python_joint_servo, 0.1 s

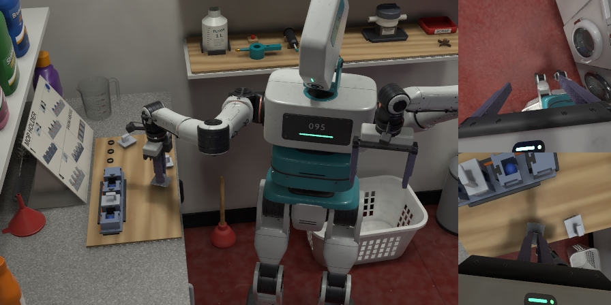R joints 106 1 93 134 81 76 143, 161 -495 56, 0 0 -100, -99 11 0, 13. L joints 145 44 -106 113 -46 98 -114, 326 181 282, 0 0 -100, 0 -100 0, 128. Torso joints 384. Base. Camera 1597 22 1312, -78 -15 -61, -19 98 -1
right.servo_j([1.853, 0.022, 1.631, 2.330, 1.407, 1.328, 2.499])
right.gripper.move(0.013)
left.servo_j([2.527, 0.773, -1.855, 1.966, -0.803, 1.702, -1.996])
left.gripper.move(0.128)
torso.move(0.384)
base.move(0.000, 0.000, 0.000)

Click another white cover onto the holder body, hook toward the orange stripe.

right.servo_j([1.888, 0.051, 1.560, 2.223, 1.317, 1.374, 2.476])
right.gripper.move(0.000)
left.servo_j([2.527, 0.772, -1.855, 1.965, -0.803, 1.702, -1.995])
